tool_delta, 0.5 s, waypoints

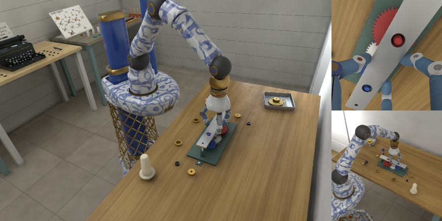R 152 584 716, -1 100 1, 86 1 -51, 51, tips 0 -36 147, 28 16 146, -28 16 146. Base. Camera 1504, -5 57 82, 100 8 0

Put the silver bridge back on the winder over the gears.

R500501507502501500485t500507498i499495499m501495499 B500500500
